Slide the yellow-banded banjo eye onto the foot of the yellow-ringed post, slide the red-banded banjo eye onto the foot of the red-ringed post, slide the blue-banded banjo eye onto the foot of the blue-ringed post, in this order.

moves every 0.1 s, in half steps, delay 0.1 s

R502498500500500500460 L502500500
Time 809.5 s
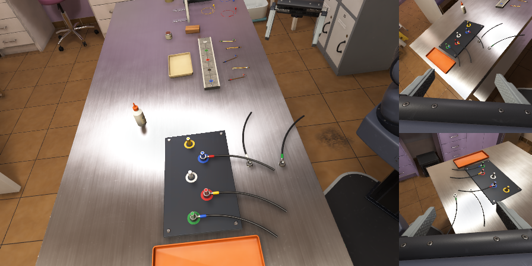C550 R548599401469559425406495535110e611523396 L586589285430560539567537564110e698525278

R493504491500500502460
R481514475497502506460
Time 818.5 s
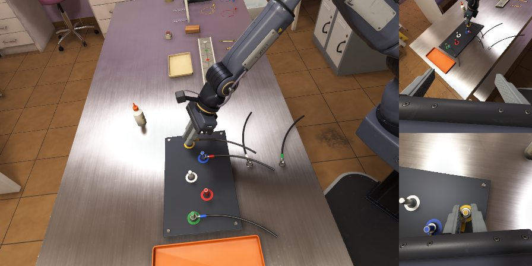C550 R471657368448584482466500594018e556556401 L586589285430560539567536564110e699525278

R504510501
R504510501
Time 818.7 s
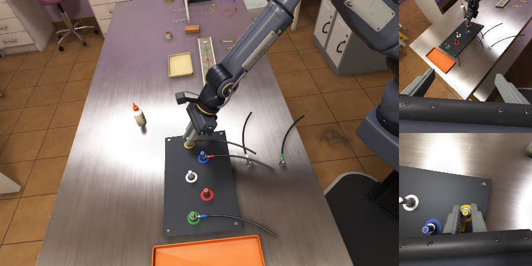C550 R471658368448584482466500594018e556557401 L586589285430560539567536564110e699525278

R504510499
R504508499
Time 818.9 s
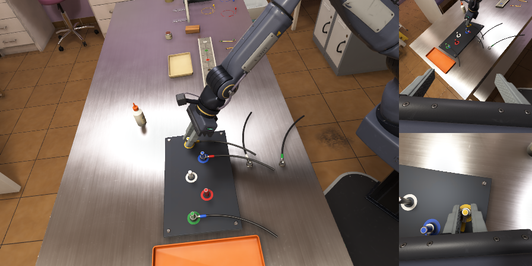C550 R471659368449584482466500594018e555557401 L586589285430560539567536564110e699525278

R504504501
R502498500
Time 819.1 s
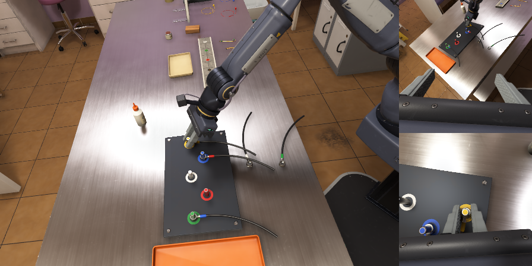C550 R471660368448583482467500594018e555557401 L586589285430560539567536564110e699525278

hold
hold
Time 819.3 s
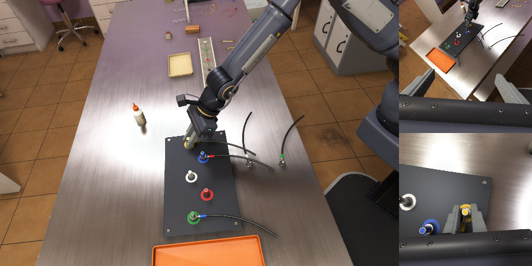C550 R471660368449584482466500594018e555558401 L586589285430560539567536564110e699525278

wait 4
R504502501502500498500
R504504501
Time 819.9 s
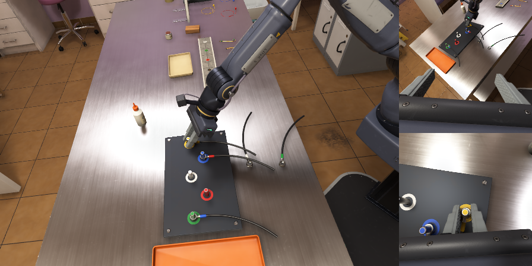C550 R471660368449584482466500594018e555557401 L586589285430560539567536564110e699525278

hold
hold
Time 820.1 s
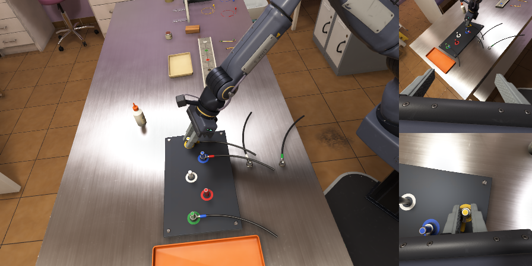C550 R471660368449584482466500594018e555557401 L586589285430560539567536564110e699525278

R504506501
R504508501498498498500
R504510501
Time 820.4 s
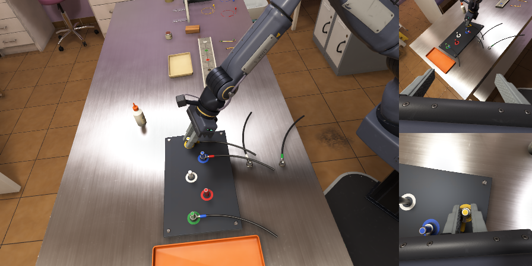C550 R471660368449584481466500594018e555558401 L586589285430560539567536564110e699525278

hold
hold
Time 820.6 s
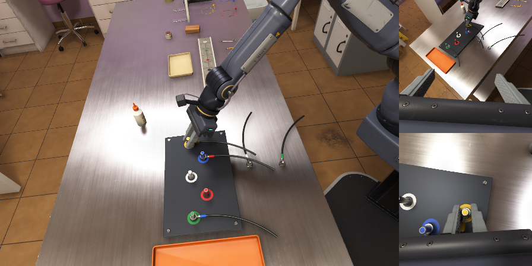C550 R471660368449584481466500594018e555558402 L586589285430560539567536564110e699525278

R502498500500500500500
hold
hold
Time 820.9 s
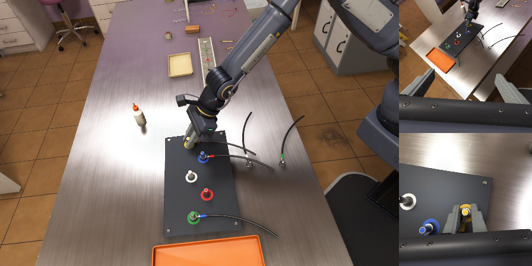C550 R471660368449584481466500594018e555558402 L586589285430560539567536564110e699525278

hold
R502498500500500500515
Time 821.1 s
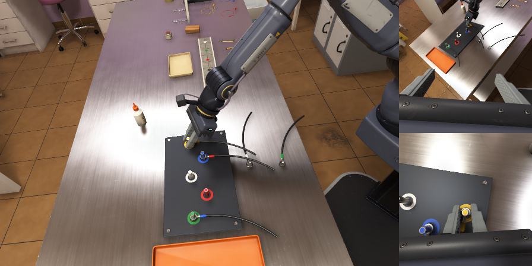C550 R471660368449584481466500594018e555558402 L586589285430560539567536564110e699525278

hold
hold
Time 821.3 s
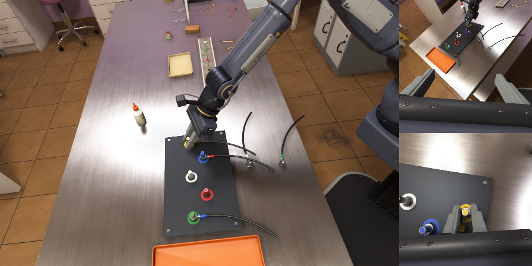C550 R471660368449584481466501594020e555558402 L586589285430560539567536564110e699525278

hold
hold
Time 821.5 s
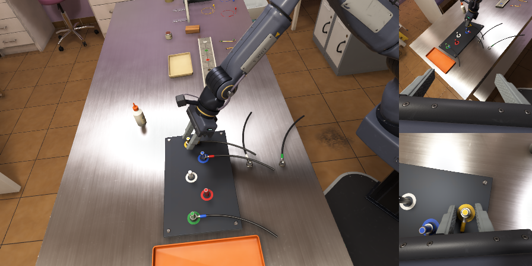C550 R471660368449584481466501594033e555558402 L586589285430560539567536564110e699525278

R502490500
R504480501500500498500
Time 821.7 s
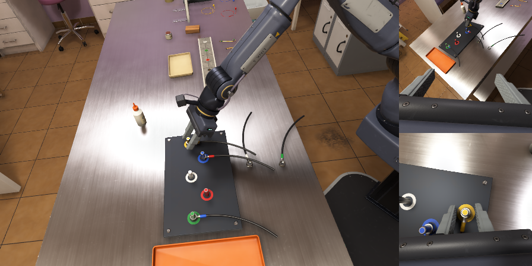C550 R471659368449584481466501594033e555558402 L586589285430560539567536564110e699525278

R504464499
R504450497
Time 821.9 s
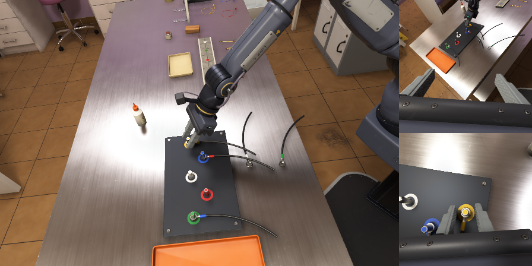C550 R471656368450584481466501594033e557556403 L586589285430560539567536564110e699525278

R514448484
R528456467
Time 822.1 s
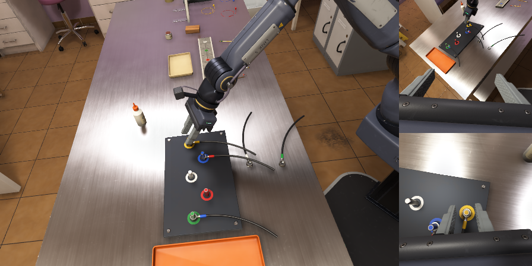C550 R473650367450585481466501594033e559553403 L586589285430560539567536564110e699525278

R538472452
R545488447
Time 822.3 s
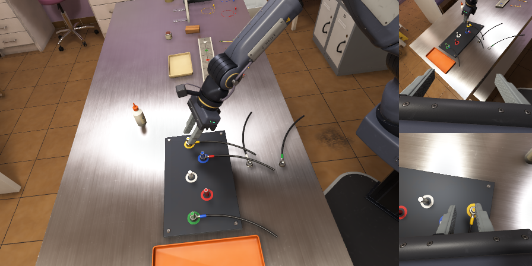C550 R476647362450584481466501594033e561549400 L586589285430560539567536564110e699525278

R540510453500502498500
R531526466
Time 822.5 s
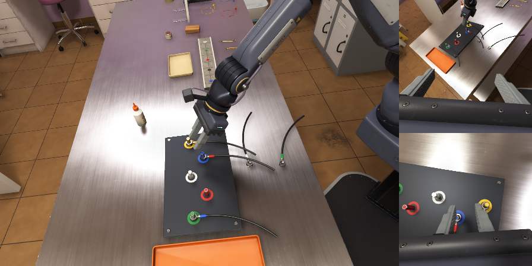C550 R481648356450585481466501594033e562547395 L586589285430560539567536564110e699525278

R519538480
R509542493
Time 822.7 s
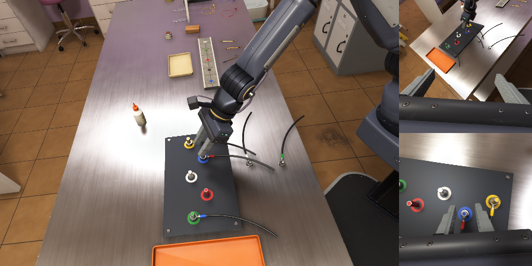C550 R483652354451585482467501594033e561547392 L586589285430560539567536564110e699525278

R502536500
R502530500
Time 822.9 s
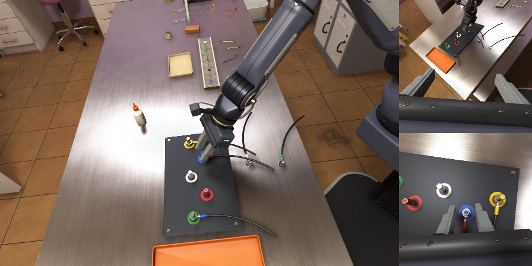C550 R483657354451585482467501594033e559549390 L586589285430560539567536564110e699525278

R502522500
R502516500
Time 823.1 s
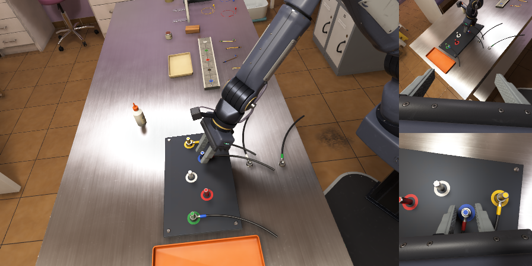C550 R483659354451585482466501594033e558550388 L586589285430560539567536564110e699525278

hold
R502502500
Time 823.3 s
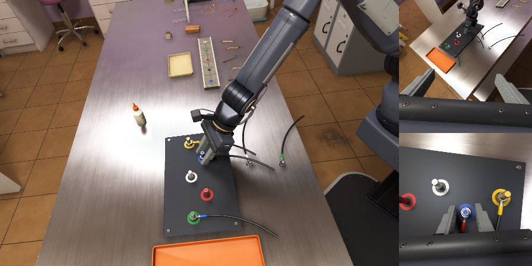C550 R483660354450585482466501594033e557551388 L586589285430560539567536564110e699525278

hold
hold
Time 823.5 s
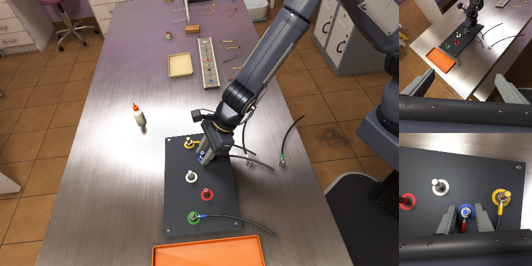C550 R483660354450585482467501594033e557551388 L586589285430560539567536564110e699525278

R502500500500500500467
hold
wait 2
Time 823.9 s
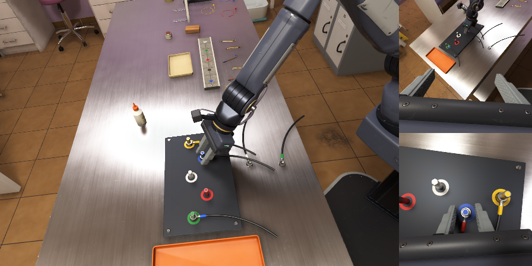C550 R483660354450585482467501594033e557551387 L586589285430560539567536564110e699525278

hold
hold
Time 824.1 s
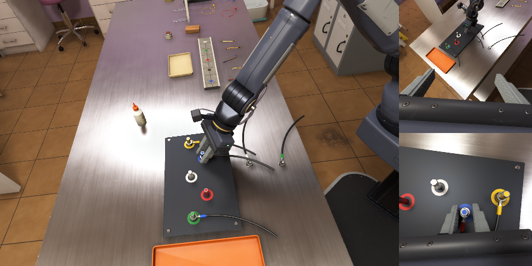C550 R483660354450585482467501594019e557551387 L586589285430560539567536564110e699525278

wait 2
R502496498
R502488498
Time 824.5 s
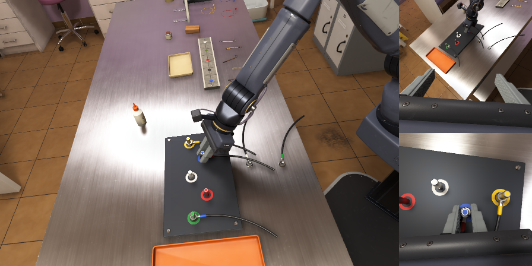C550 R483660354450585482467501594018e557551388 L586589285430560539567536564110e699525278

R502476498
R502464498
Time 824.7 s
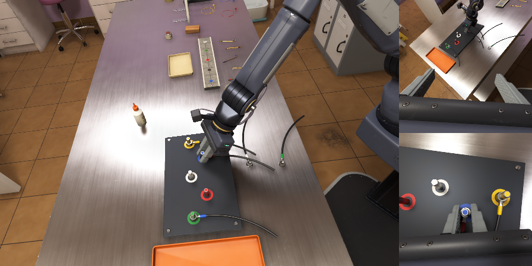C550 R483659354451585482467501594018e558550389 L586589285430560539567536564110e699525278

R502460498
R502458498
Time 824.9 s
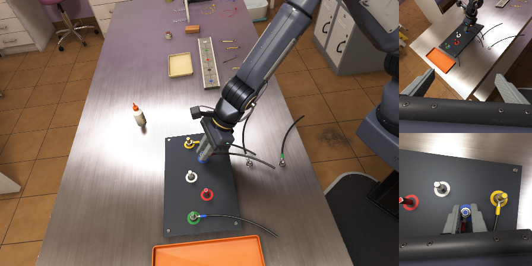C550 R483655354450585482467501594018e560548391 L586589285430560539567536564110e699525278

R504460486
R507462465
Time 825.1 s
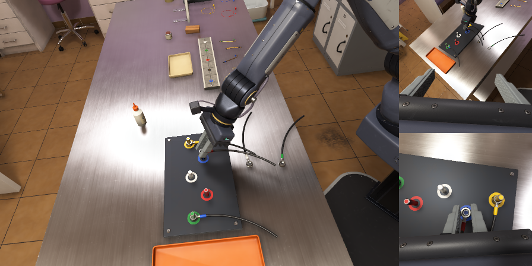C550 R483651353450585482466501594018e562547392 L586589285430560539567536564110e699525278

R508472438e505488458
R508484420e497494441
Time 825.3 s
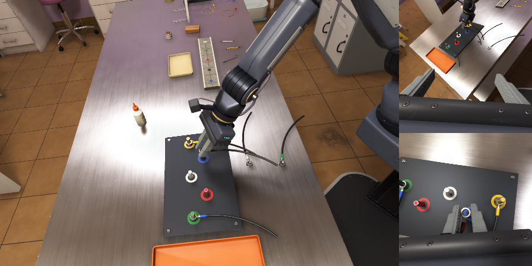C550 R483647348450585481466501594018e563545388 L586589285430560539567536564110e699525278

R511496415e494502437
R510502419e494506439
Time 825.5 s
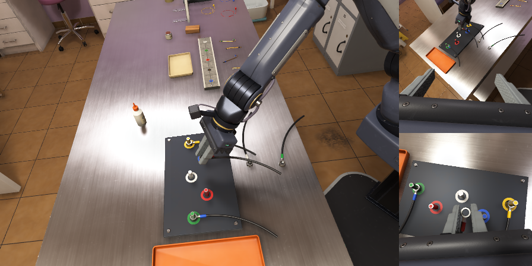C550 R484646339451585481466501594018e562545381 L586589285430560539567536564110e699525278

R508510435
R508514451
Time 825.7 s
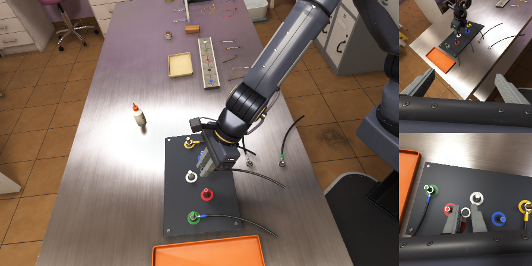C550 R485647331450585482467501594018e561546375 L586589285430560539567536564110e699525278

R507516465
R505518478
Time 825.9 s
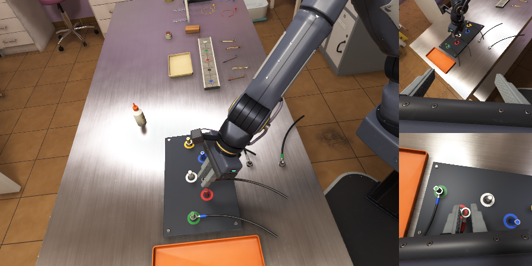C550 R485649326450585482467501594018e560547371 L586589285430560539567536564110e699525278

R503514490
hold
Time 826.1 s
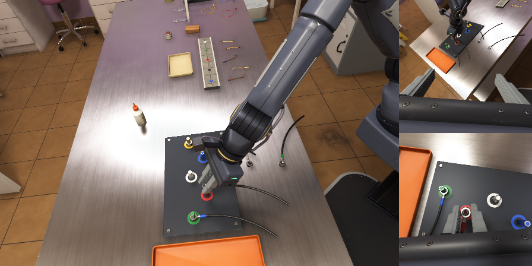C550 R485651324451585482467501594018e560548370 L586589285430560539567536564110e699525278

hold
hold
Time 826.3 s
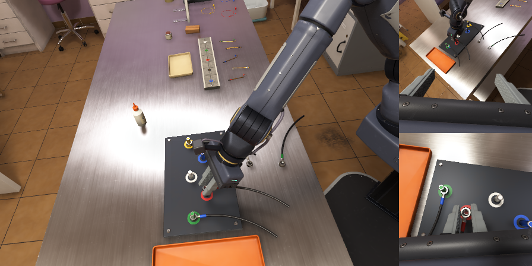C550 R485652324450585482467501594018e560548370 L586589285430560539567536564110e699525278

R502498500
R500500500
R500502500
R502504500
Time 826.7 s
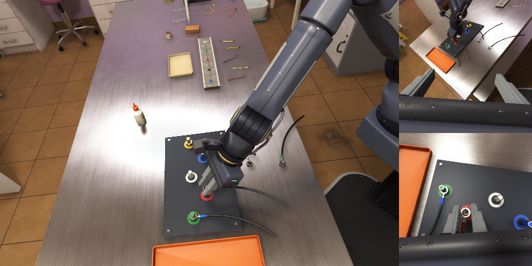C550 R485652324450585482467501594018e560548369 L586589285430560539567536564110e699525278

R502504502
R502504500
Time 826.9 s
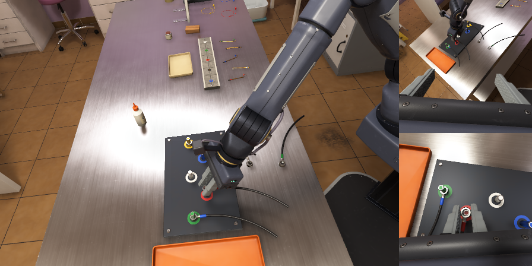C550 R485653324450585482467501594018e559549369 L586589285430560539567536564110e699525278

R502506500
R504508501
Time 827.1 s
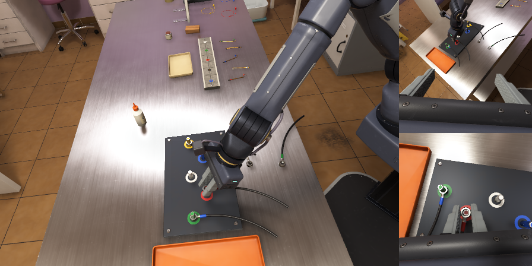C550 R485653324450585482467501594018e559549369 L586589285430560539567536564110e699525278

R504514501500500498500
R504514501
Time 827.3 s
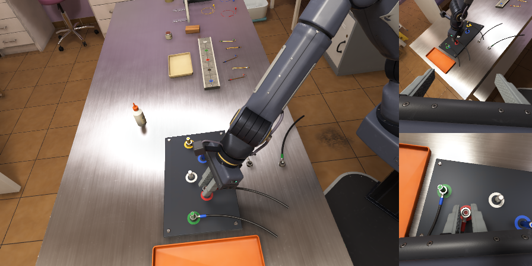C550 R485654324450585482466501594018e559549369 L586589285430560539567536564110e699525278

R504512501
R504512501
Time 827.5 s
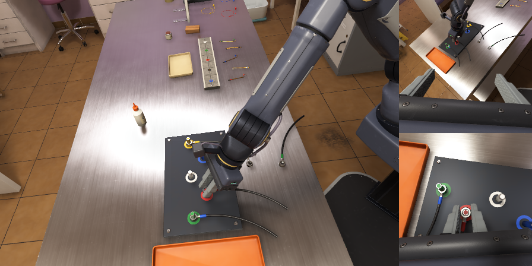C550 R485656324451585482467501594018e558550368 L586589285430560539567536564110e699525278

R504510501
R504510501
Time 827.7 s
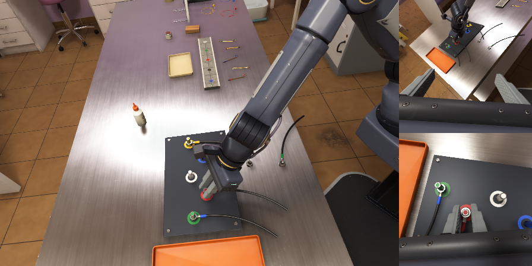C550 R485657324451585482467501594018e558551367 L586589285430560539567536564110e699525278

R504510501
R504510501
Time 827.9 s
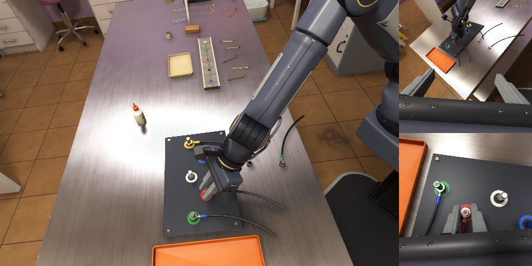C550 R485658324451585482467501594018e558551366 L586589285430560539567536564110e699525278

R504510501
R504510501
